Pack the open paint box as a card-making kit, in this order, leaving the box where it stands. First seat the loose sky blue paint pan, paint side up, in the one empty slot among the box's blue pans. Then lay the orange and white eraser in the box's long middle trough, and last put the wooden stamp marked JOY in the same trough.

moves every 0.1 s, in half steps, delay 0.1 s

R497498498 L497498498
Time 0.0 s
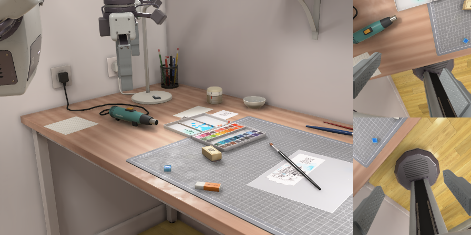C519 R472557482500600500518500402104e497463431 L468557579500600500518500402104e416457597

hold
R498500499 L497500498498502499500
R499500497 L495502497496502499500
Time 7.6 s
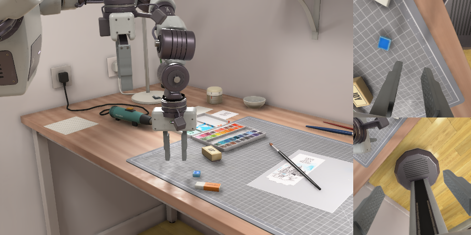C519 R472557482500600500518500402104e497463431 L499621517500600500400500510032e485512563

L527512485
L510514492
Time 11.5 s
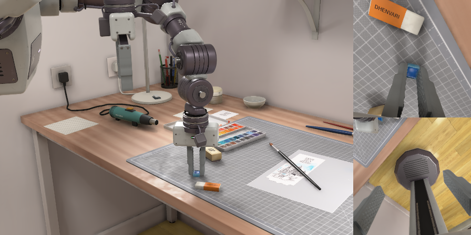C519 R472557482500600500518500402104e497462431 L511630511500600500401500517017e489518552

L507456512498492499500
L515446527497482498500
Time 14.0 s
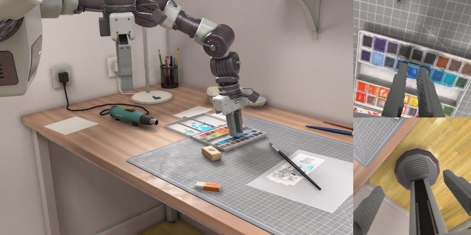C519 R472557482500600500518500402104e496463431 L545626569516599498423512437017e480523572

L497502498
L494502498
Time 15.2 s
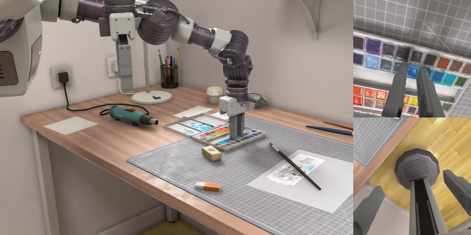C519 R472557482500600500518500402104e496463431 L544628569500600500422500437017e487532551

L495496497
hold
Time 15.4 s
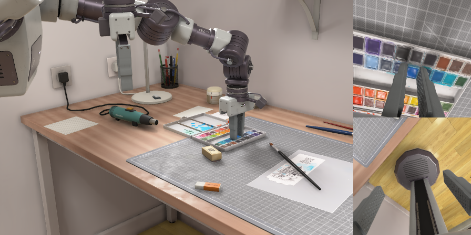C519 R472557482500600500518500402104e496463431 L544628569500600500422500437017e487532551

hold
L495496497500500500510
L495496497500500500505
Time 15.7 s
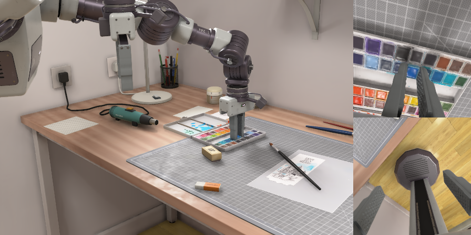C519 R472557482500600500518500402104e496463431 L544628569500600500422500437017e487532551

L494498498
hold
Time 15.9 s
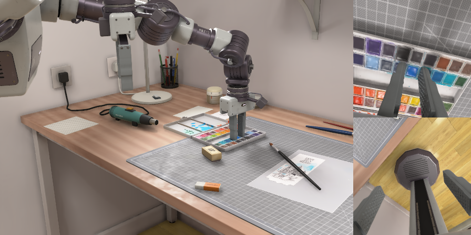C519 R472557482500600500518500402104e496463431 L545628569500600500422500437025e487532550

L493496500
L493488500
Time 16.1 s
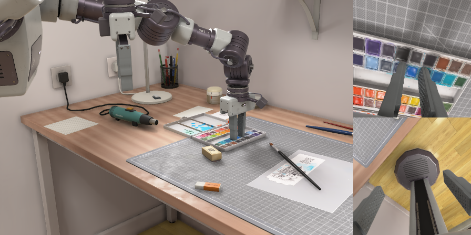C519 R472557482500600500518500402104e496463431 L545628569500600500422500437022e487532550

L494474498500500500540
L489452485500504500540
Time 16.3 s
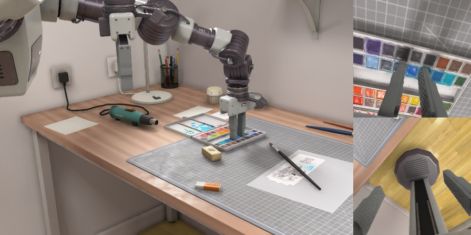C519 R472557482500600500518500402104e496463431 L544627569500600500422500437022e487531551

L483440469500512500540
L471450439498524499540
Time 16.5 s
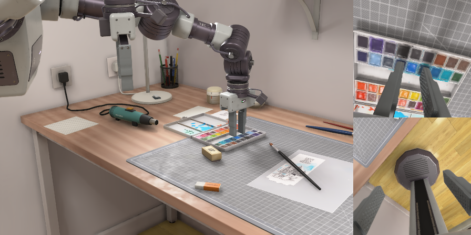C519 R472557482499600500518500402104e496463431 L544623568500600500422500438032e487527554

L462474411497532498535
L459488397497536498500
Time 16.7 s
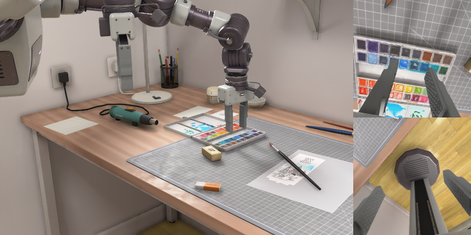C519 R472557482500600500518500402104e496463431 L542618563501600500417500444049e486519561

L460496392497538501500e502482494
L460498392497538501500
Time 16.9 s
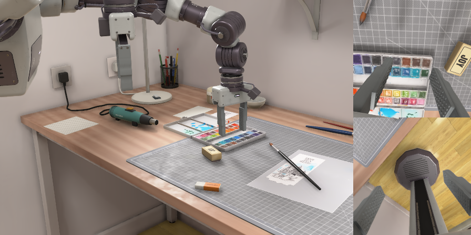C519 R472557482500600500518500402104e496463431 L538616552502600499410501456067e484516565

L461498391496540499500
L459500394496538499500
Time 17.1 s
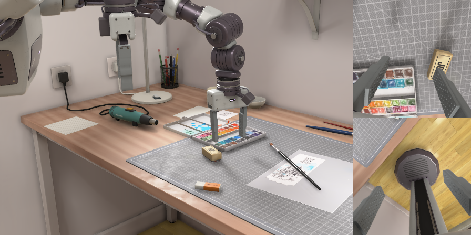C519 R472557482499600500518500402104e496463431 L534616541502600498405501469075e485514564

L459498397496538499500
L460498395496538502500
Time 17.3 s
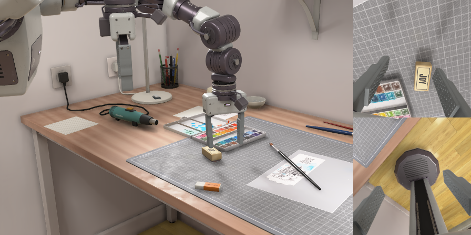C519 R472557482499600500518500402104e497463431 L531616530502600496402501482075e486514562

L460498395496538502500
L459500394497538501500e518500442
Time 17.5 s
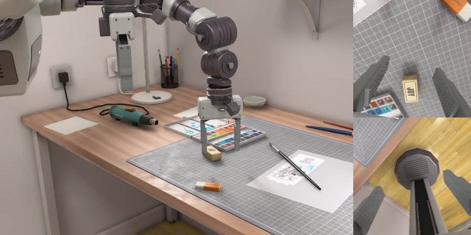C519 R472557482500600500518500402104e496463431 L527616519501600495400501496075e487514558

L461500398496536499500e519498440
L465508410497532501500
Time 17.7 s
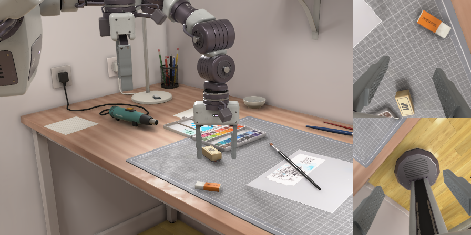C519 R472557482500600500518500402104e496463431 L522617508500600494401500511075e489514552

L470516426497526501500
L482524456497516501500
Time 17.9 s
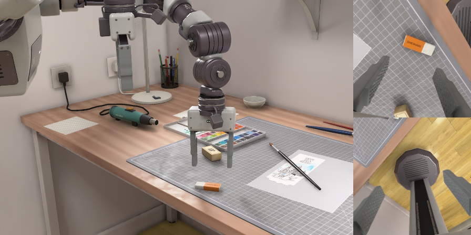C519 R472557482500600500518500402104e496463431 L519617498499600493403500523075e491514546

L494522484
L498514499
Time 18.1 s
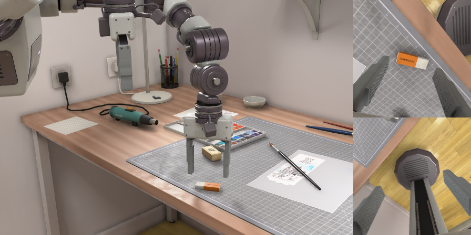C519 R472557481500600500518500402104e496463431 L517620492498600492404500529075e491516542

hold
hold
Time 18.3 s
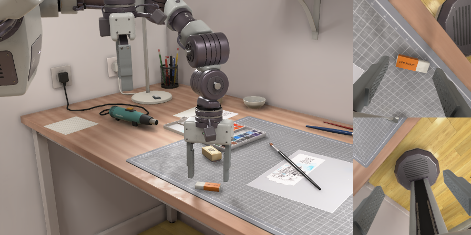C519 R472557482500600500518500402104e496463431 L517622492498600492404500530075e491518542

hold
hold
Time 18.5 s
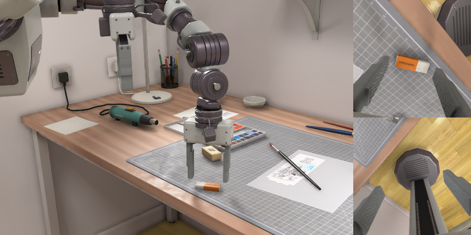C519 R472557482500600500518500402104e496463431 L517622492498600492404500530075e491518542

hold
L499498502
hold
